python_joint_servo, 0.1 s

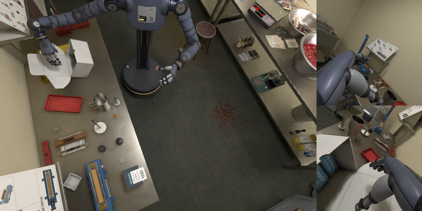R joints -13 55 52 82 85 -93 -47, 363 -622 1036, 5 12 -99, 94 34 9, 96, tips 15 -13 123, 21 103 125, 4 104 125, -12 105 121, -28 100 104. L joints 22 34 -22 116 61 -26 56, 560 76 1169, 20 -96 -17, -94 -15 -29, 96, tips 15 12 123, 21 -106 124, 4 -106 125, -13 -107 122, -28 -104 102. Torso joints 775. Base. Camera 1079 -51 2062, -33 12 -94, 4 99 11
right.servo_j([-0.221, 0.966, 0.911, 1.429, 1.475, -1.617, -0.826])
right.gripper.move(0.096)
right.move_thumb(0.015, -0.013, 0.123)
right.move_index(0.021, 0.103, 0.125)
right.move_middle(0.004, 0.104, 0.125)
right.move_ring(-0.012, 0.105, 0.121)
right.move_little(-0.028, 0.100, 0.104)
left.servo_j([0.380, 0.601, -0.381, 2.017, 1.062, -0.456, 0.985])
left.gripper.move(0.096)
left.move_thumb(0.015, 0.012, 0.123)
left.move_index(0.021, -0.106, 0.124)
left.move_middle(0.004, -0.106, 0.125)
left.move_ring(-0.013, -0.107, 0.122)
left.move_little(-0.028, -0.104, 0.102)
torso.move(0.775)
base.move(0.000, 0.000, 0.000)

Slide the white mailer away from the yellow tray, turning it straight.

right.servo_j([-0.135, 1.000, 0.791, 1.353, 1.547, -1.637, -0.731])
right.gripper.move(0.082)
right.move_thumb(0.015, -0.002, 0.125)
right.move_index(0.021, 0.093, 0.126)
right.move_middle(0.004, 0.092, 0.125)
right.move_ring(-0.012, 0.093, 0.121)
right.move_little(-0.028, 0.090, 0.108)
left.servo_j([0.381, 0.601, -0.382, 2.017, 1.065, -0.455, 0.984])
